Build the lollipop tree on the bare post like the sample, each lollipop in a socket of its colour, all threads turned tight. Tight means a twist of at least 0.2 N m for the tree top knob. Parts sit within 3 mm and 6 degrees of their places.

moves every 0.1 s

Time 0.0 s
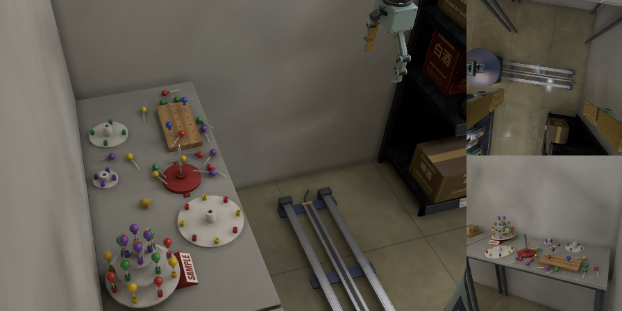C544 R623757626500600500471500596176e650609530

hold
B500498502
B500494507
B500488515
B500482523
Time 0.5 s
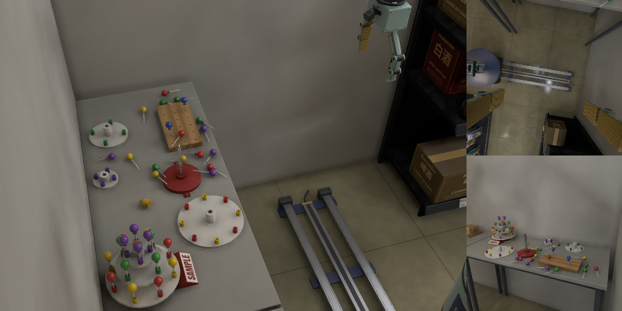C544 R616757627500600500468500595176e647609531

B499476530
B498470536
B497464543
B496458549
B494453555
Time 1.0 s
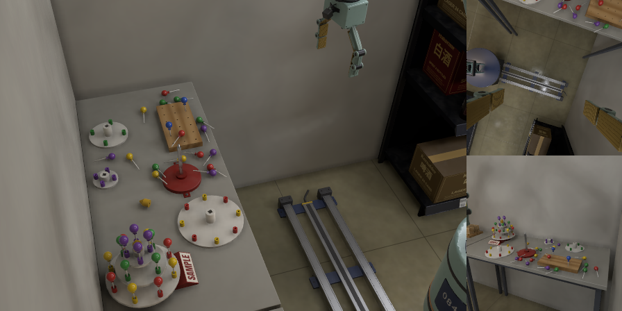C544 R581757632500600500453500589176e628609542

B491449560
B487445563
B483441567
B480437571
B476436573
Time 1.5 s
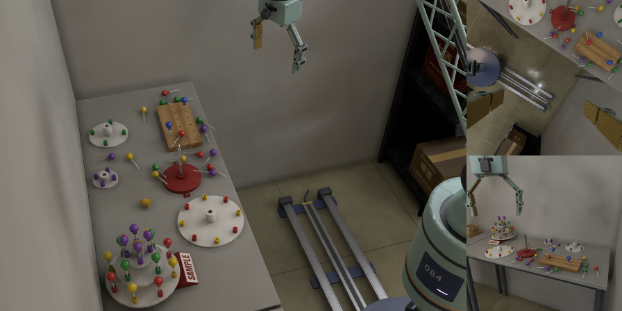C544 R530757634500600500432500574176e599609558

B471437574
B467438575
B463439576
B460441575
B458445574
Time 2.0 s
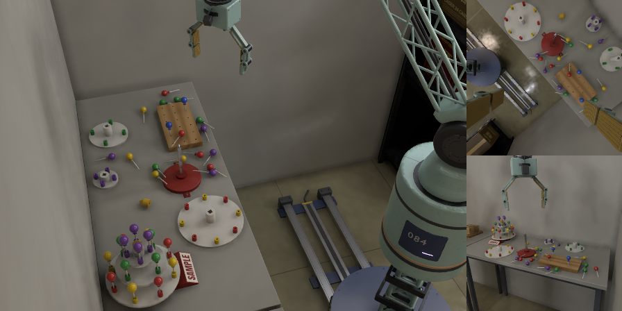C544 R484757627501600501414500551176e570609572

B457450572
B456455569
B456461565
B458465561
B461470556
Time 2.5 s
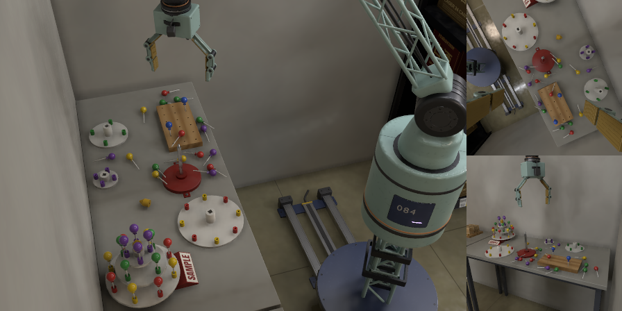C544 R455757611500600501404500528176e551609581

B464476551
B468481545
B472484539
B477487532
B482491525
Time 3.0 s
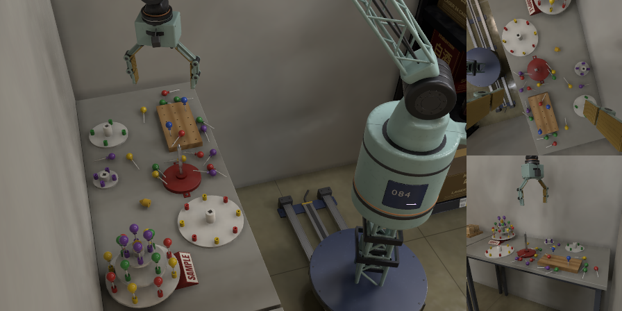C544 R444757599500600501401500513176e542609583

B487495518
B492497510
hold
hold
hold
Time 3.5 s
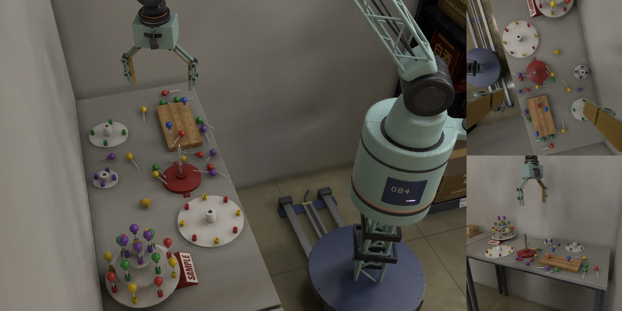C544 R443757597500600500401500511176e541609584

hold
hold
R500502500
R500507500e500507500
R500513500e501514500
R500518500e501519500
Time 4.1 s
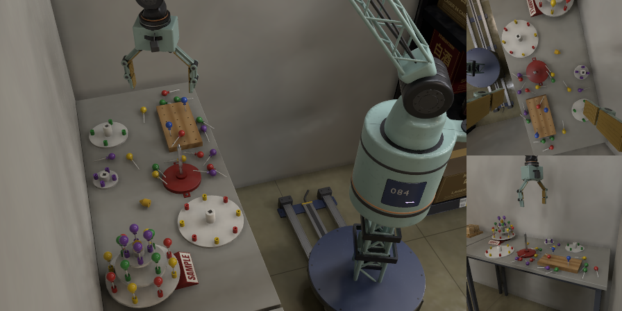C544 R443760597500600500401500511176e541612584

R500522500e499521500
R500527500e497523500
R500525500e498522500
R500520500e500520500
R500518500e501519500
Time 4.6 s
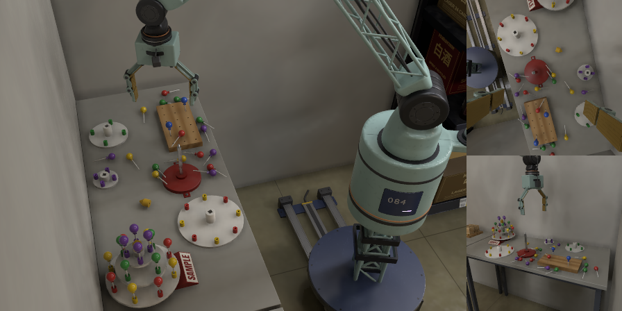C544 R443773597500600500401500511176e541624584

R500520500e500520500
R500520500e500520500
R500519500e500520500
R500520500e500520500
R500521500e500520500
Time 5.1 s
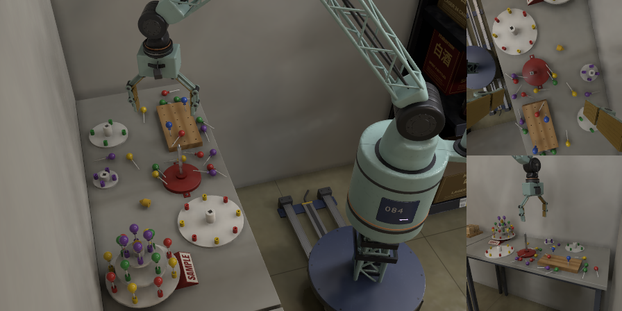C544 R443784597500600500401500511176e541635584

R500519500e500520500
R500519500e500520500
R499520500e500520500
R500520500e500520500
R500519500e501520500
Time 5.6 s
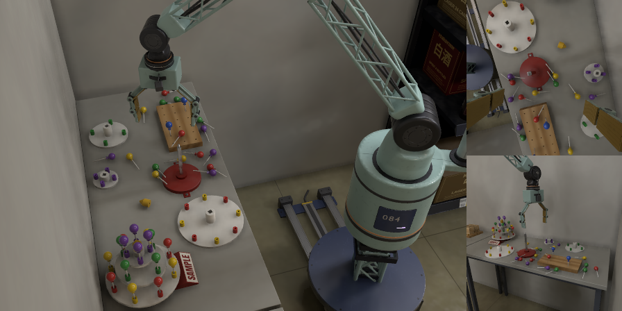C544 R443795597500600500401500511176e541646584

R500516500e502519499
R500512500e503516499
R500506500
R500501500
hold
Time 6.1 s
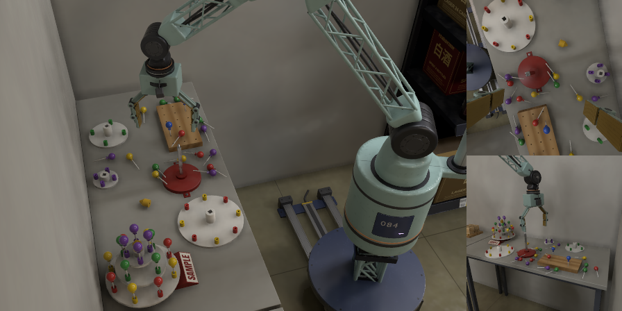C544 R443800597500600500401500511176e541652584

hold
hold
R499496500499499500500
R496494499498498499460
R489502499494496497460
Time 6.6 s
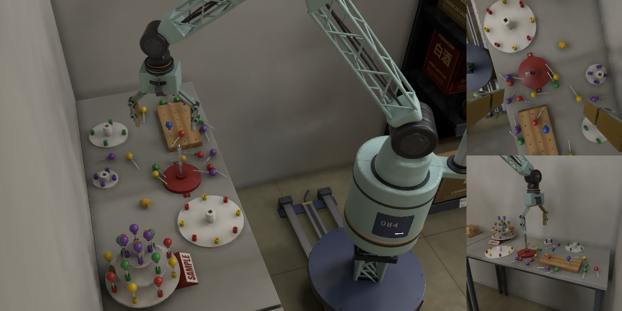C544 R442799597501600499400501509175e541652585

R481514498491493495460
R481522499488492493460
R485523498486492493460
R488524500485492494460
R490524500484492495460
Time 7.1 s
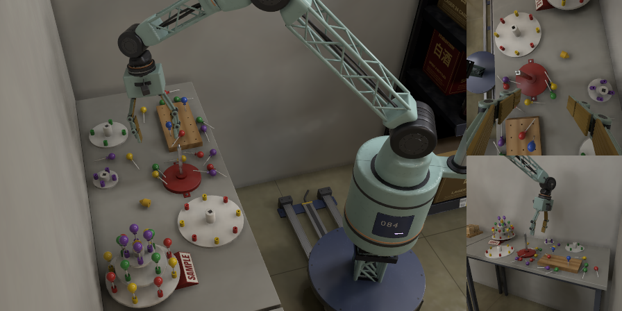C544 R434808596514597479401513493106e523670594

R492523500484492496460
R493522501484492498460
R494522501483493498460
R495522501483494499472
R496523501483494499500
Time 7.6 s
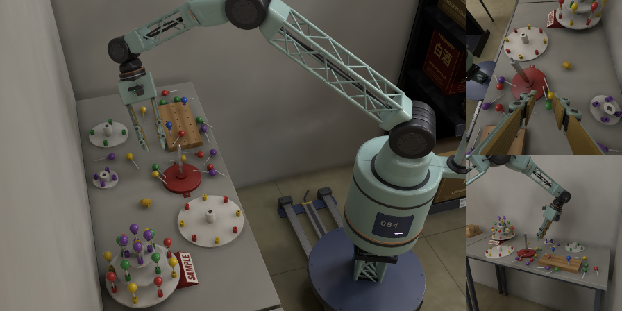C544 R430820596525586455404514474035e509691607

R497522501483494500500
R497524501482494501500
R498524501483494501500
R499522501485496501500
R499519500488497501500
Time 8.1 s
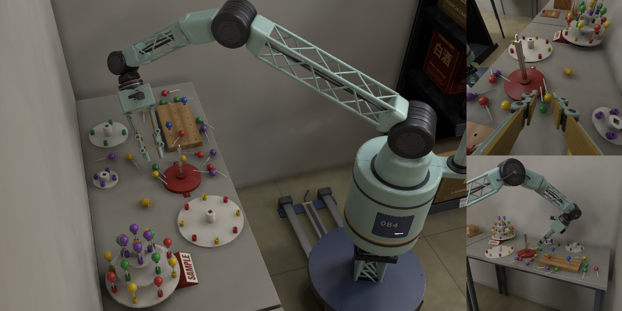C544 R428832597531570436408504460035e500715618

R500513501492498501500
R500509500495499500500
hold
hold
hold
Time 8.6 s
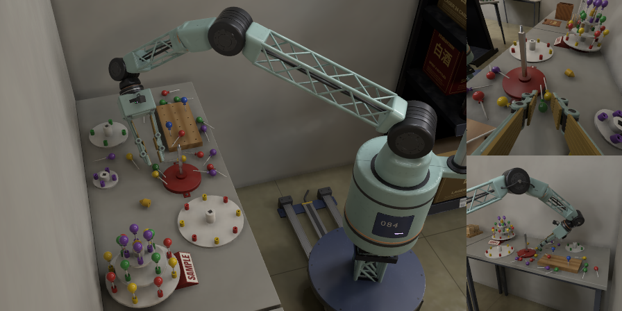C544 R429836597532564431409500458035e497722622

R500501500
hold
hold
R500507500
R499513500
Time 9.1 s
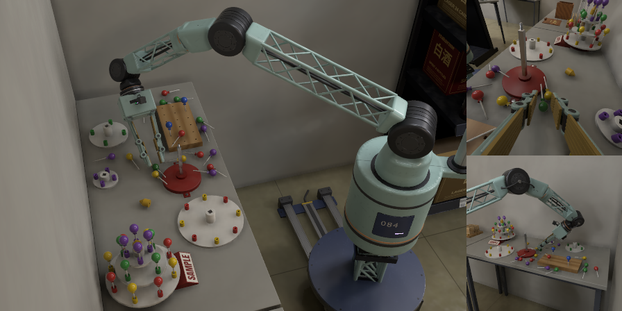C544 R429838597532564431409500458035e497723622

R499514500
R500510500
R500506501
R500504501
R500502500500500501500
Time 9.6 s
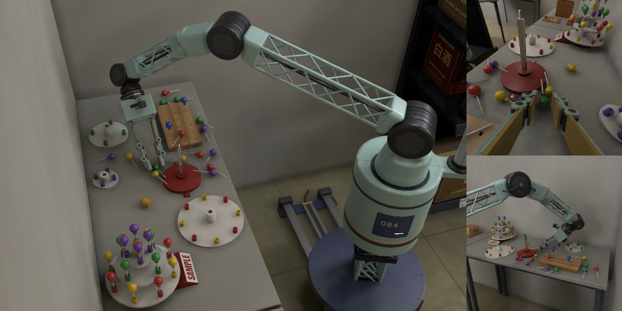C544 R428842597532564431409500458035e496727622

hold
hold
R499500500500500500466
hold
R500500500
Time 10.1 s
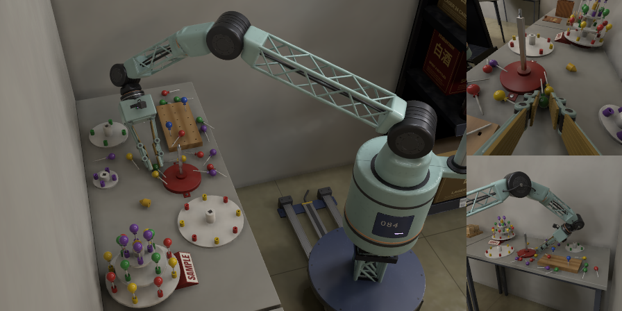C544 R428842597532564430409500458024e496727622

hold
hold
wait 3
R500495500
R500489501501500501500
R497479502505500504500
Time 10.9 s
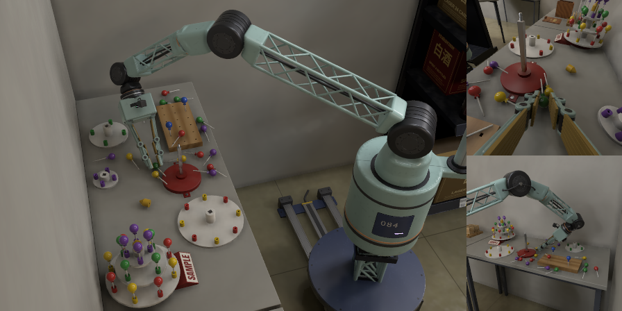C544 R428840597532565431409499458023e497724622

R493473503510500507500
R489474506514500509500
R485479508516500510500
R483483509516499510500
R482486509516499511500
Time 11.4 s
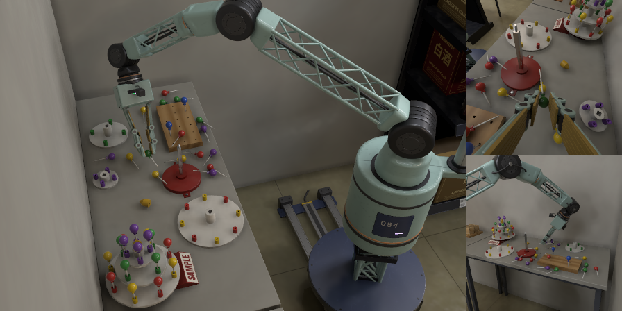C544 R422828601520582447410494457023e504703614

R482489509516500511500
R483490509516500512500
R484491509517500512500
R485491508517500512500
R484492508517500511500
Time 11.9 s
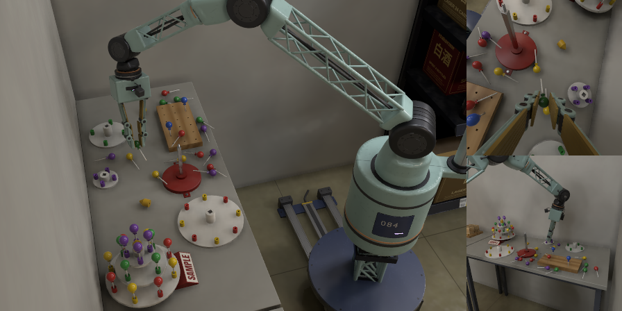C544 R412823605501596472412488454023e512686604

R485493508517500511500
R485494508516500511500
R484494508516500512500
R484495508517500512500
R484496508517501511500
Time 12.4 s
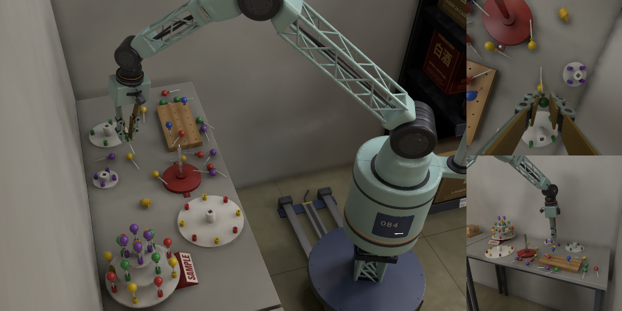C544 R404819610481598500415484450023e519675593

R484496508516501511500
R484497508516500511500
R486497507514500510500
R487499507513500509500
R488500507512500508500
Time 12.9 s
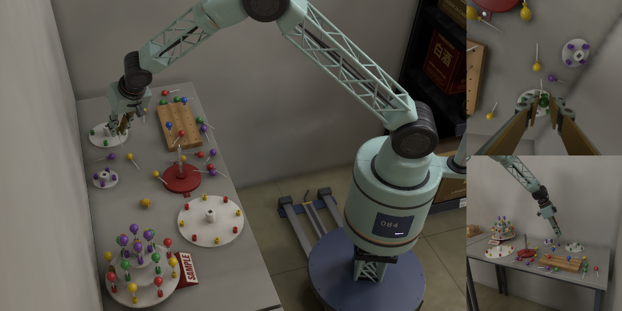C544 R396817615464590524418482446023e521671584

R488500505510500507500
R489500506509500506500
R488501507509500506500
R488501506509500507500
R488501506509500507500
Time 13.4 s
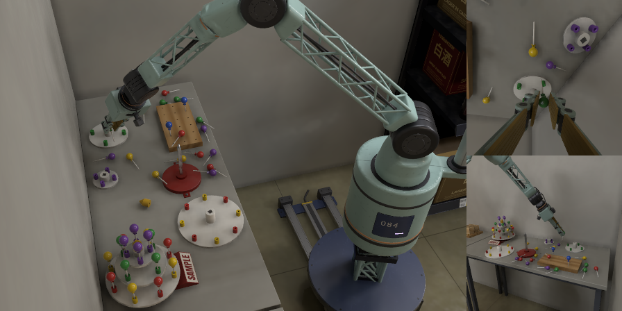C544 R389817618454580538421481442023e519673580

R487502508510501507500
R485503509510501506500
R486507508509500506500
R489509506507500506500
R493508503505500504500
